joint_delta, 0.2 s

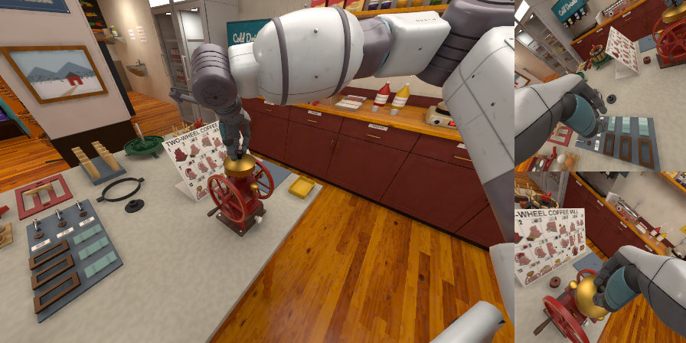R joints 144 41 -108 119 76 -96 115, 672 -148 319, -1 2 -100, 75 -66 -2, 21, tips 21 38 153, 34 74 154, 8 84 154. L joints 109 80 -66 109 96 -70 -3, 662 424 338, 1 0 -100, -85 53 0, 13, tips 22 -41 154, 34 -75 155, 9 -75 155. Torso joints 449. Base. Head -22 37. Camera 212 -33 599, 74 -30 -61, -38 -93 0

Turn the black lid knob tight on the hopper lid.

R500500500500500500500513t500494500i500509500m500506500 L500500500500500500500499t500500500i500500500m499500500 B500500500
